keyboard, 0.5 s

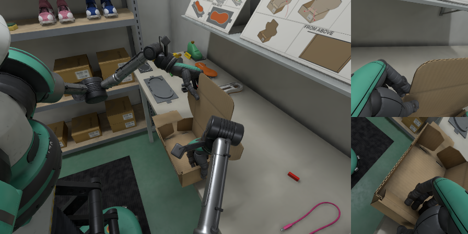R 54 486 327, 8 98 -20, -39 22 90, 36, tips 15 23 124, 21 73 125, 4 75 125, -13 71 122, -28 73 109. L 68 348 527, 27 67 -69, -93 0 -36, 0, tips 15 -38 124, 22 -51 126, 4 -52 124, -13 -50 121, -27 -49 109. Base. Camera 1371, -2 64 77, 100 4 0

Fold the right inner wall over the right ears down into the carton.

R> d1 f2 s2 k1 l1 thumb 0 -4 1 index 0 3 0 middle 0 0 1 ring 0 6 0 little 0 4 0
